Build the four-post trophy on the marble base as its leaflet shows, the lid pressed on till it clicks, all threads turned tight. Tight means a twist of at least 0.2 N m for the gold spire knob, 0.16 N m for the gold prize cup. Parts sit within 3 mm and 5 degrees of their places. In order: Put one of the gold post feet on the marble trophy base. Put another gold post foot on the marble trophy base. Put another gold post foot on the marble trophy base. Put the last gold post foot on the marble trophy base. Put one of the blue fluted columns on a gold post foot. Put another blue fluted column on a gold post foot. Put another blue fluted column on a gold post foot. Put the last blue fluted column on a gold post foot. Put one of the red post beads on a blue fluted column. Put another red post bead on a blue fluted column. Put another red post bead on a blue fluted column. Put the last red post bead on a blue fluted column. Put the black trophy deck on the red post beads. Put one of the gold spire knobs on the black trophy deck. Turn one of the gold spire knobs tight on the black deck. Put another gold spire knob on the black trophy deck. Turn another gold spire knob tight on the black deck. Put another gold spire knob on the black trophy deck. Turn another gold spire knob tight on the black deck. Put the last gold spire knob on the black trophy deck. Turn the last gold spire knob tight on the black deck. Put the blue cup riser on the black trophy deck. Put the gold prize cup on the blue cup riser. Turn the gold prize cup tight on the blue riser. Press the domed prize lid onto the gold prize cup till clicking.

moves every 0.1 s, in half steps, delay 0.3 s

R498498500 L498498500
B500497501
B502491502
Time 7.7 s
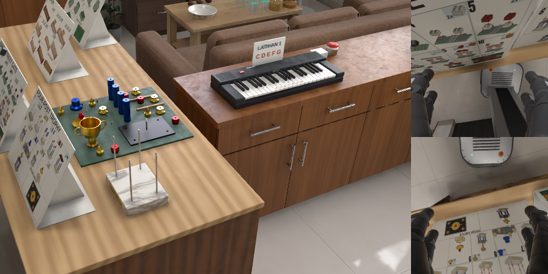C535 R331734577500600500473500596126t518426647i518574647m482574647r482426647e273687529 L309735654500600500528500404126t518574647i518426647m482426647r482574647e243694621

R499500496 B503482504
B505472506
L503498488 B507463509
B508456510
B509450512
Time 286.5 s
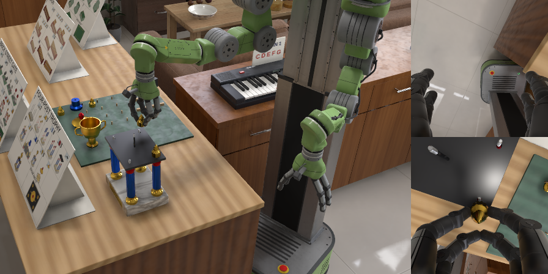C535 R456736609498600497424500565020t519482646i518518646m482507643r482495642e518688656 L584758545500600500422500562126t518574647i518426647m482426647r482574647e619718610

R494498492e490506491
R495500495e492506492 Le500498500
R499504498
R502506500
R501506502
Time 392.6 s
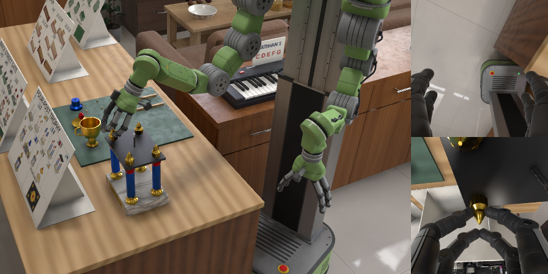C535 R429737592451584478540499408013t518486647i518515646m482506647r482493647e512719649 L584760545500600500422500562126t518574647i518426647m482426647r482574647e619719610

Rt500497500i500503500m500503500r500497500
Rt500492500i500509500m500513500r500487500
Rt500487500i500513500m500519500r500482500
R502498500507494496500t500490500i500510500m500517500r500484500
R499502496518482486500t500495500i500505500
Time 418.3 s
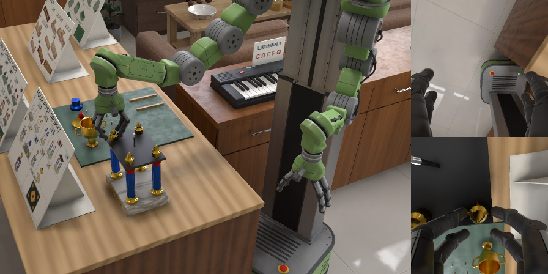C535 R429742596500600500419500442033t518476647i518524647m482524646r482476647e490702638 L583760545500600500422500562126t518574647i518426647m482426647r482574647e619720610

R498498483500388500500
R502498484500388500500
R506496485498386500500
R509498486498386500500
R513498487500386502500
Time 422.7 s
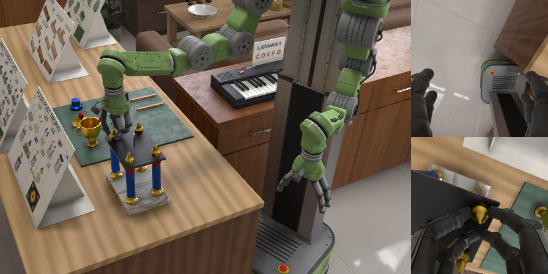C535 R434742596500600500423500564020t518483646i518519646m482505645r482495645e496690641 L583760545500600500422500562126t518574647i518426647m482426647r482574647e619720610

R512496491500592500500
R511496486500606500500
R509496486500606500500
R506496485500608502500
R502496484500608502500
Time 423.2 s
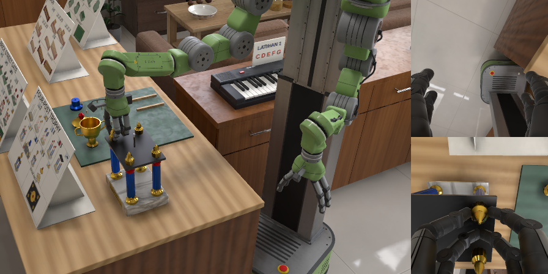C535 R436742594500600500467500594020t518483646i518519646m482505645r482495645e497691640 L583760545500600500422500562126t518574647i518426647m482426647r482574647e619720610

R499496485500608500500
R495496486500608500500
R493496488500608500500
R490496489500608500500
R489496493500608502500
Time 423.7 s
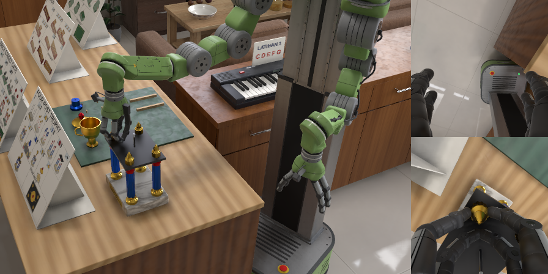C535 R435742590500600500564500577020t518483646i518518646m482505645r482495645e494694637 L583760545500600500422500562126t518574647i518426647m482426647r482574647e619720610

R488496497500608502500
R486496499500608500500
R487496503500608500500
R488496506500606500500
R488496507500608500500
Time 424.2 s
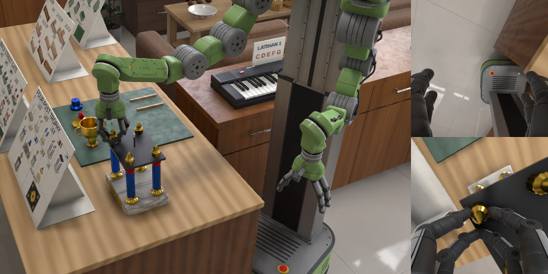C535 R431743588500600500599500485020t518483646i518518646m482505645r482495645e491695634 L583760545500600500422500562126t518574647i518426647m482426647r482574647e619720610

R491496512500608500500
R493496513500608502500
R496496516500608500500
R498496516500604500500
R501496513500582500500
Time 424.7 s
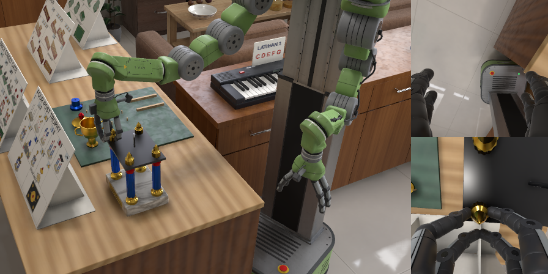C535 R428743591500600500539500408020t518482646i518518646m482505645r482495645e489697635 L583760545500600500422500562126t518574647i518426647m482426647r482574647e619720610

R504496509500560500500t501523489i500467483m500469480r500530480
R502496509500550500500t501525488i500464481m500467477r500533477
R504496507500548500500i500464480
R504496507500550500500
R506496508500550500500
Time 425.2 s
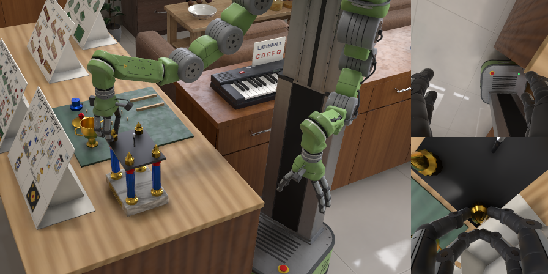C535 R427743594500600500468500405020t518482646i518518646m482505645r482495645e489699637 L584760545500600500422500562126t518574647i518426647m482426647r482574647e619720610

R507496506500548500500
R507496506500548500500
R509496506500550500500
R509496506500548500500
R507496504500536500500
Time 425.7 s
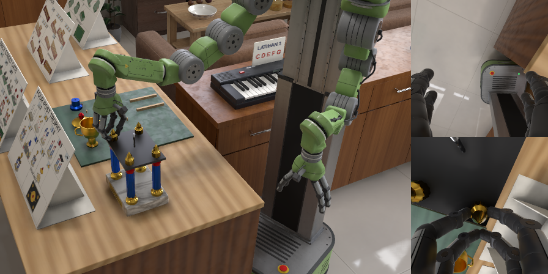C535 R428742596500600500429500430019t518482646i518517646m482505645r482495645e490701638 L583760545500600500422500562126t518574647i518426647m482426647r482574647e619720610

R505496503500524500500
R505496503500518500500
R505496503500518500500
R505496503500518500500
R505496503500518500500
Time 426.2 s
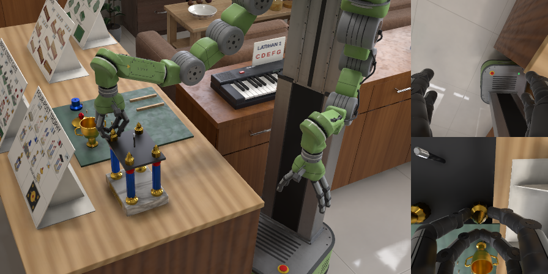C535 R430742596500600500411500454019t517483646i518517646m482505645r482495645e490703638 L583760545500600500422500562126t518574647i518426647m482426647r482574647e619720610

R506496501500518500500
R506496501498518500500i499465481
R505496503498518500500
R505496503500518500500
R505496503500518500500i499465481
